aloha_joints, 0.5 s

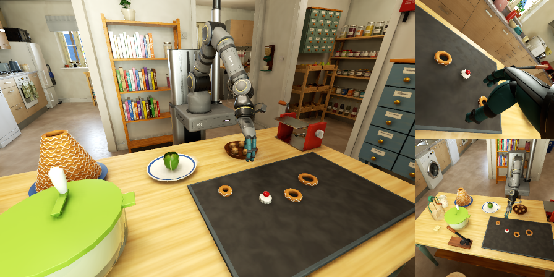R joints -7 30 -6 104 -46 18 67, 568 -17 131, -1 0 -100, 91 -41 -1, 72, tips 13 -3 104, 18 81 105, 3 82 105. Torso joints 581. Base. Camera 1023 -360 433, -84 36 -41, 39 92 -1
[-0.118, 0.528, -0.100, 1.813, -0.796, 0.310, 1.169, 0.89, 0.013, -0.003, 0.104, 0.018, 0.081, 0.105, 0.003, 0.082, 0.105, 0.581, 0.000, 0.000, 0.000]

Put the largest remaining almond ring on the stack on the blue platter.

[-0.219, 0.795, 0.030, 1.482, -0.839, 0.392, 1.178, 0.89, 0.013, -0.004, 0.104, 0.018, 0.082, 0.106, 0.003, 0.081, 0.105, 0.581, 0.000, 0.000, 0.000]
